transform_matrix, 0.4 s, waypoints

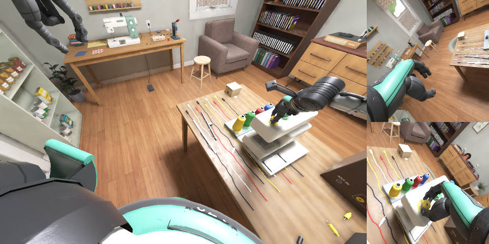R 536 -209 262, 0 1 -100, 97 -26 0, 21, tips 17 27 124, 24 62 125, 6 64 126, -10 43 56, -22 41 51. L 318 399 547, 13 0 -99, -99 0 -13, 40, tips 15 -19 125, 24 -74 126, 6 -74 125, -10 -40 66, -21 -40 59. Base. Head 20 48. Camera 93 28 646, 60 23 -77, 34 -94 -1
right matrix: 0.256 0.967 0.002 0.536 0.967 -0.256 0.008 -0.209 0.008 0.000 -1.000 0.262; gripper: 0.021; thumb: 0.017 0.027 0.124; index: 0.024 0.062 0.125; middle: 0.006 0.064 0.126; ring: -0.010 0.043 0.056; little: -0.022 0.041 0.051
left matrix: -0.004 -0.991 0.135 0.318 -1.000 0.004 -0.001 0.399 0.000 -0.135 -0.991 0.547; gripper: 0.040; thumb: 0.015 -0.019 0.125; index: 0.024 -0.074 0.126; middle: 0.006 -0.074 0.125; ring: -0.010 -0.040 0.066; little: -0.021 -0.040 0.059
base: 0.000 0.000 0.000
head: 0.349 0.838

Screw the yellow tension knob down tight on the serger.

right matrix: 0.796 0.606 0.005 0.537 0.606 -0.796 0.008 -0.211 0.009 -0.004 -1.000 0.262; gripper: 0.006; thumb: 0.018 0.042 0.120; index: 0.022 0.054 0.123; middle: 0.006 0.055 0.122; little: -0.021 0.041 0.052
left matrix: -0.005 -0.991 0.135 0.318 -1.000 0.005 -0.001 0.398 0.000 -0.135 -0.991 0.548; thumb: 0.016 -0.019 0.125; index: 0.024 -0.075 0.126
